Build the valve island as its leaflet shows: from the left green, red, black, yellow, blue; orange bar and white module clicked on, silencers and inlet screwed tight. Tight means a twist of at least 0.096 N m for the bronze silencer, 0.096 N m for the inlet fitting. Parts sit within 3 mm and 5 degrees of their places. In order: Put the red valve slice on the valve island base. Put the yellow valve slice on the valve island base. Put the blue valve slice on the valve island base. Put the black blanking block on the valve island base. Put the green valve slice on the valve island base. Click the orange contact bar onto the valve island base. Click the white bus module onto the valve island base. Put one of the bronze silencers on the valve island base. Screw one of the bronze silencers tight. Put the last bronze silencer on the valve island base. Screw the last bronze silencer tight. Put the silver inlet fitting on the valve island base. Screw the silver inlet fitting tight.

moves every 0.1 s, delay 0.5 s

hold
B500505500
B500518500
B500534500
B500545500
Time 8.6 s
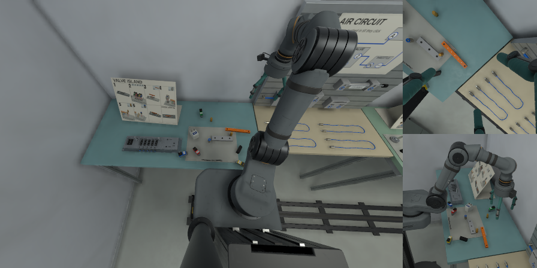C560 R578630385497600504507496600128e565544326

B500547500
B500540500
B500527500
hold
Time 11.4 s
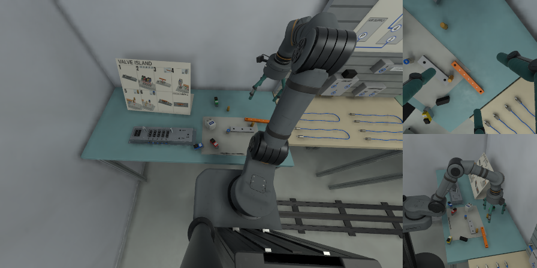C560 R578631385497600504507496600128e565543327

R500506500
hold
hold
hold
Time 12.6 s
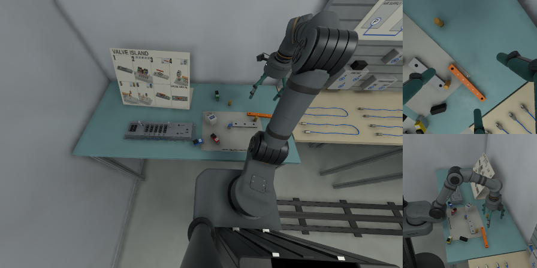C560 R577630385497600506505494600126e565544326

R464501467499456489500
R464501467494454490480
R465502467491453491500e514502491
R466504467490454493479e518501500
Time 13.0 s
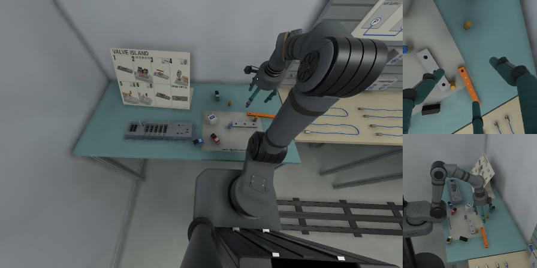C560 R564629374503597525465478591097e557538304

R466505467490455495500e517499504
R465506467492455497487e515498507
R463508467495456499500e518498507
R463511466498458501500e518498508
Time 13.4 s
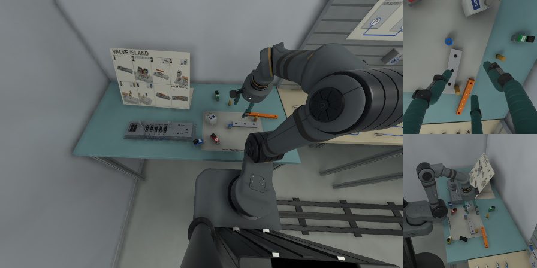C560 R548629359502597526412489547070e556539286

R468513470501466502500e515499507
R474515476502476502500e510499506
R482514483502484502500e504499506
R488511490501490502500e500498505
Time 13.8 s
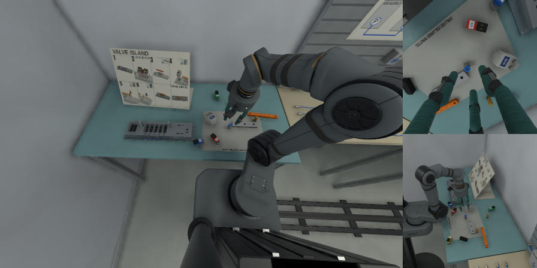C560 R533631344496599515402500480050e564539285

R494506495
R498502498500499501500
hold
hold
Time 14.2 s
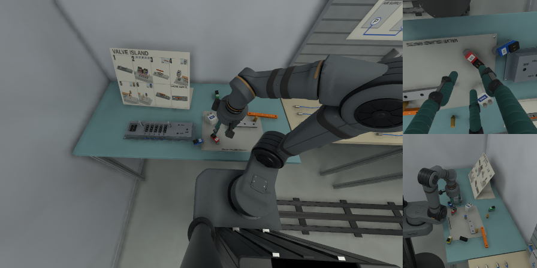C560 R520637332489598515422501438050e570539288

R500511499
R500521499499501500500
R500525499
R500524499
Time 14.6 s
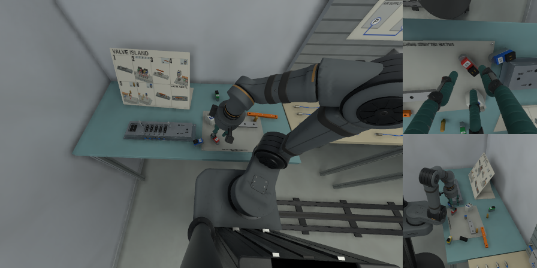C560 R518639330486598516426501433050e570538290

R500521499
R500516499
R500509500
R500503500
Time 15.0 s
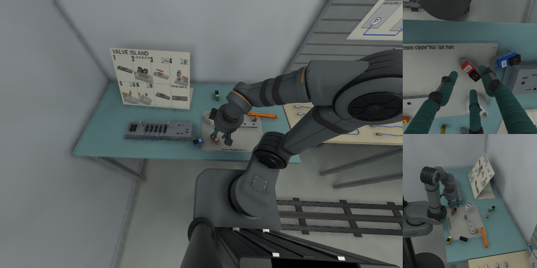C560 R517645330486598515425500434050e568538291

hold
R500500500500500500472
R500500500
hold
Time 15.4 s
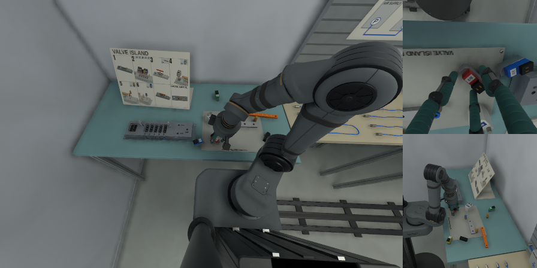C560 R517654330487598515425500434050e561538296

hold
hold
hold
hold
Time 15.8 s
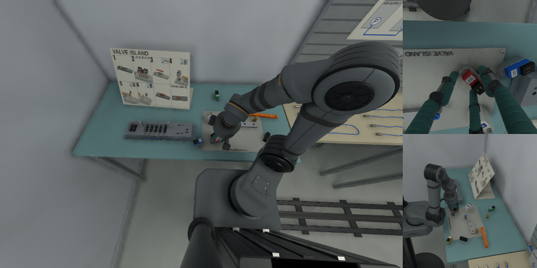C560 R517654330486598515425500434046e561538296

hold
hold
hold
R498487501
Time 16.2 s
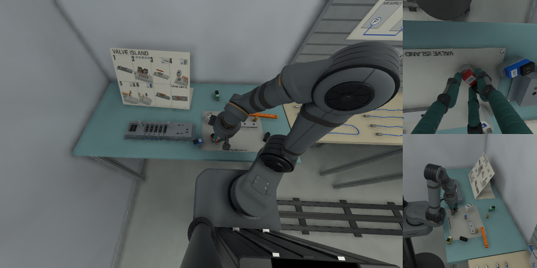C560 R517654330486598515425500434031e561538296

R493474501499502499500
R479466503497506497500
R464464507496509496500
R450470509498512498500
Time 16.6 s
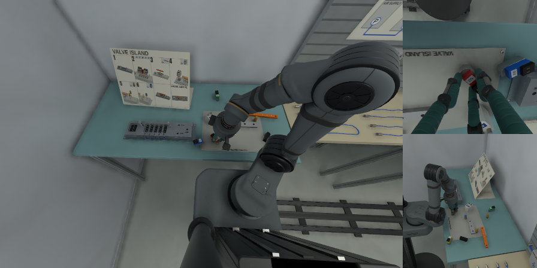C560 R517654330486598515425500434030e561538296

R443478510500514502500
R440484510503515506500
R439489511504516510500
R437493511505516513500
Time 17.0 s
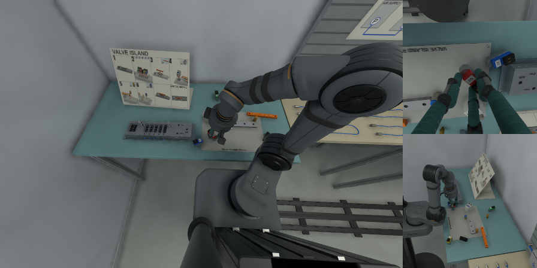C560 R511642331490599513421500438030e562538295

R437497511505516513500
R438500511503516510500
R438504510501515507500
R440509510499514501500e443528513
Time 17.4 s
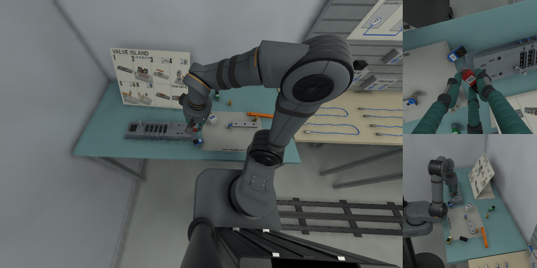C560 R487633335489598515410497457030e547539302

R444512510498513495500e434536514
R454516508497511492500
R462518506497508491500
R475516503498505492500
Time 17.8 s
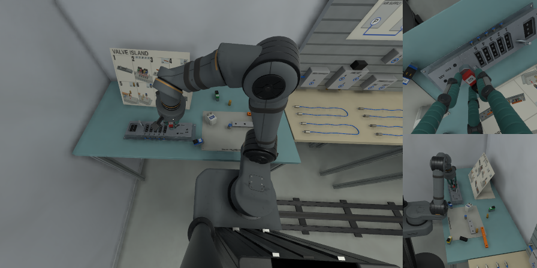C560 R459632339479595523403484480030e530541306

R486512502500503495500
R495506501
hold
hold
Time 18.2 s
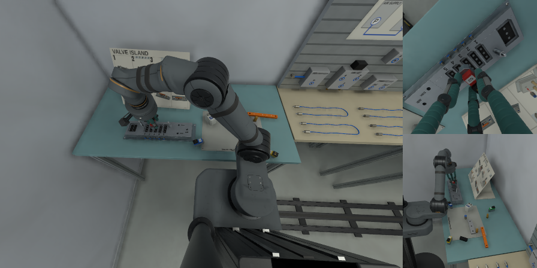C560 R437638342493598521400493499030e502554312

R500506500
R499513500500500501500
R499512501
R500507500
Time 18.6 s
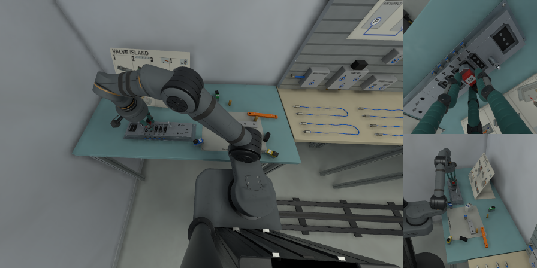C560 R431643343501598520400500503030e487561314

R501505500
R500504500
R500502500
hold
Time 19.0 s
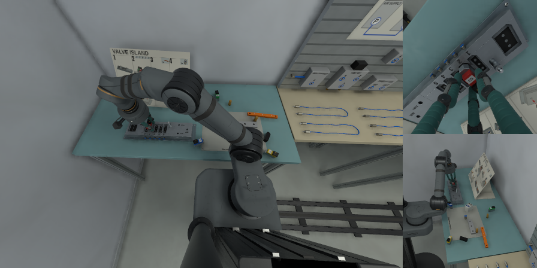C560 R431646343500598521400499503030e488561314

hold
R500501500500500500510
hold
hold
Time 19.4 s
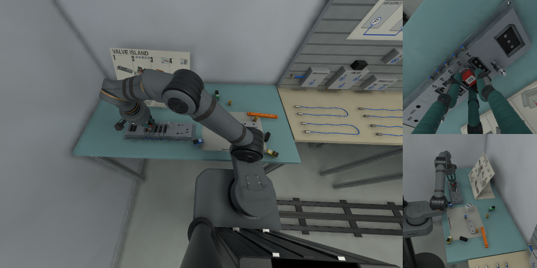C560 R431648343499598521400499503030e487562314

hold
R500492500
R500480500
R506468498500500501500
R517460496501499503500
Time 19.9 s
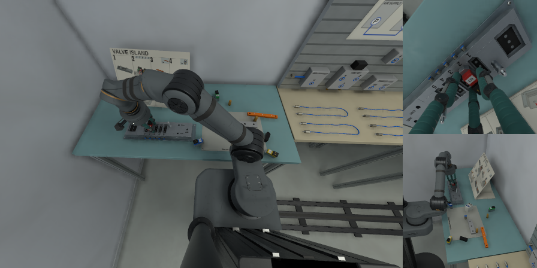C560 R431649343499598521400499503040e487562314

R533462493501499505500
R548473489501500507500
R556483486500499507503
R559489485499499505500
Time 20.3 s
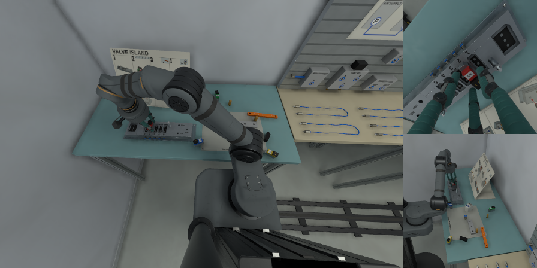C560 R432643343499598520400498503041e488561314

R560492485497500501500
R561495485495500498500
R561497485493500496500
R562498484492500494500
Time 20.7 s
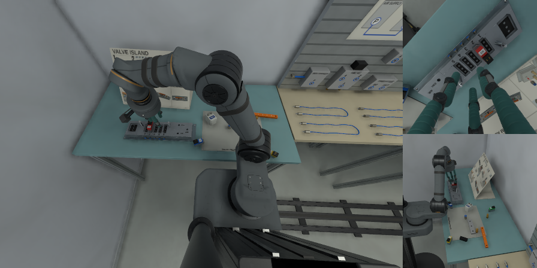C560 R448628340489597522401489501041e508549310

R562499484491500493503
R561500484490500493500
R562501484491500493500
R562503484492500493500
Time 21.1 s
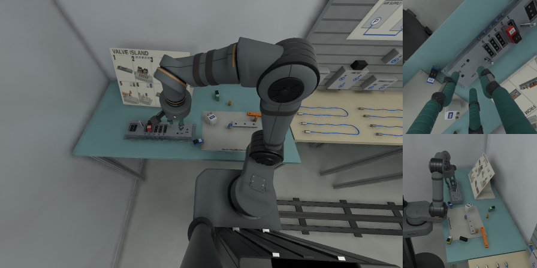C560 R475625333487597519401486501044e537541304

R562504484495501494500
R561505485e535500470
R561506485500500496503e532499463
R562507484500500495500e525500461
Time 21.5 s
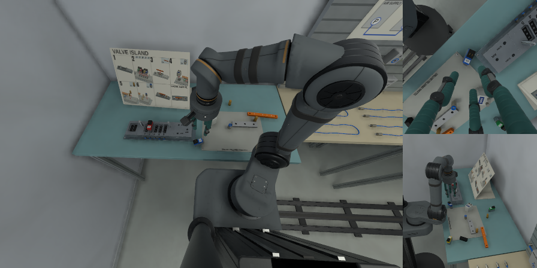C560 R502625327494600507400494501047e556538298

R560509486500500495500e520500460
R560511487500500494500e514500460
R560513486501500493500e507500463
R558516486501500493500e501500468
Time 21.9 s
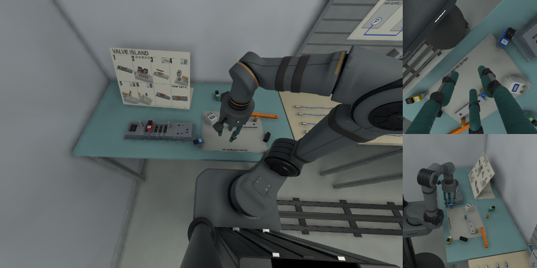C560 R529627320500600502400500502047e573538287

R551518487500500494500e496499476
R542519490500500494500e494499486
R531517493500500495500
R520514496
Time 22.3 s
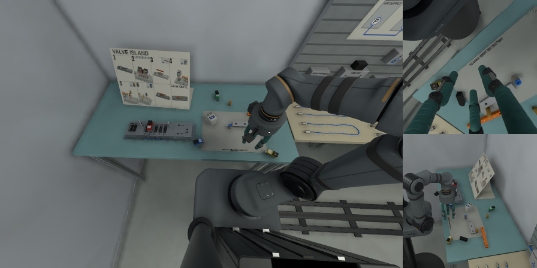C560 R556631314508600503400508502050e583538269

R511509499
R505504499
hold
hold
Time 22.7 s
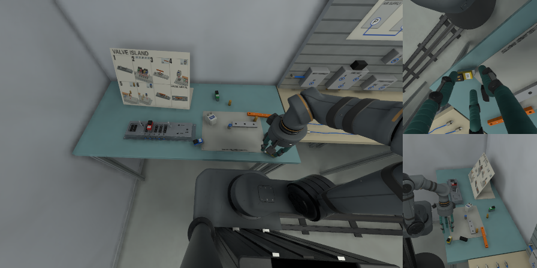C560 R577639309516599504401516502050e582538258

R499500501500500499500
hold
hold
R502508502
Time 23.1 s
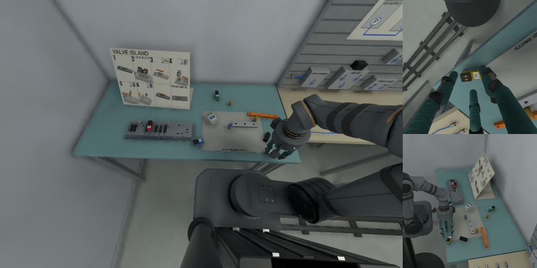C560 R582643308517598504401517502050e581538258

R503516504499501500500
R502520504
R501521503
R501518501
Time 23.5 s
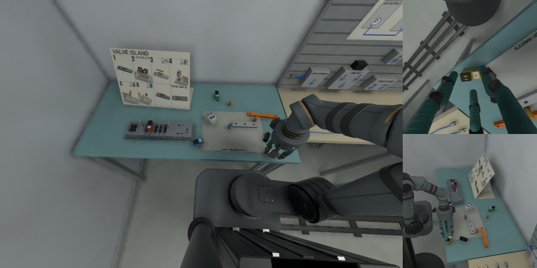C560 R582643308518598504402518502050e581538258

R501513501
R500507501
hold
hold
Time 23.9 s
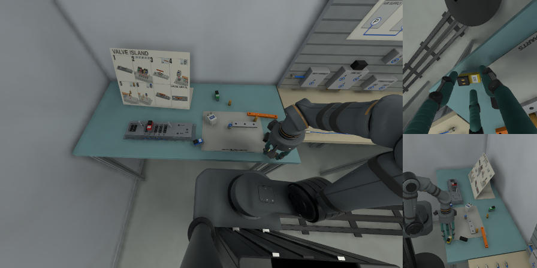C560 R582650310518598502402518502050e580538264

R500499500500500500472
hold
hold
hold
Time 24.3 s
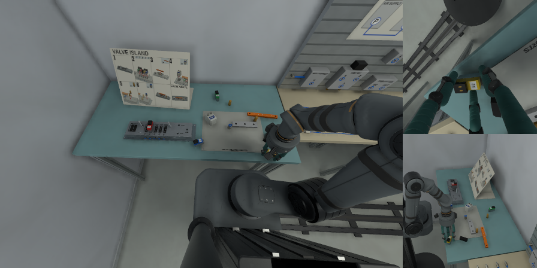C560 R583655310518598502402518503050e579539270

hold
hold
hold
hold
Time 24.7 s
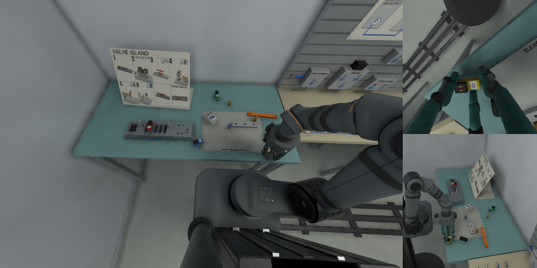C560 R583655310518598503402518503042e579539269

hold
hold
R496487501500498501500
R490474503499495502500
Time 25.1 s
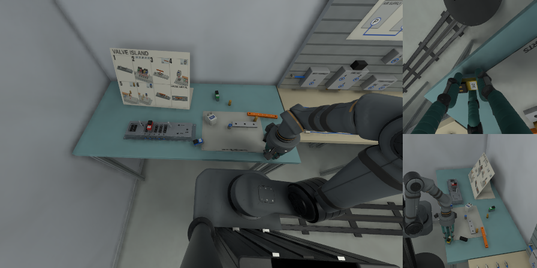C560 R583655310518598503402518503031e579539269

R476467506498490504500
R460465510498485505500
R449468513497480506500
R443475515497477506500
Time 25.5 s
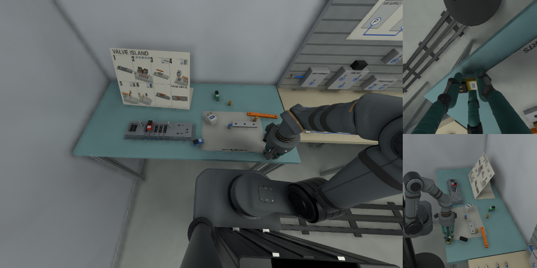C560 R582654310518598502402518502030e579539269

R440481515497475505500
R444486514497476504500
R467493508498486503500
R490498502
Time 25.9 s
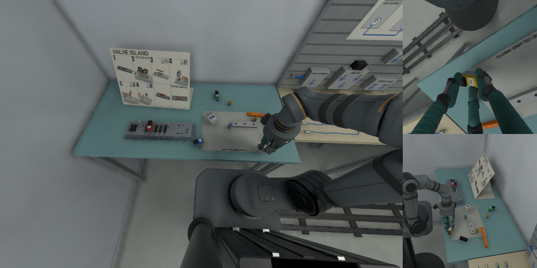C560 R569639314511599504402512484032e581538263

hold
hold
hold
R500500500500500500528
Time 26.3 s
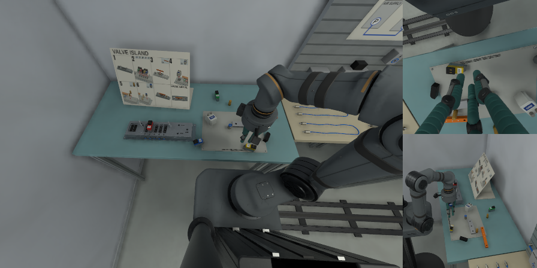C560 R546631319504600502413505451022e579538273

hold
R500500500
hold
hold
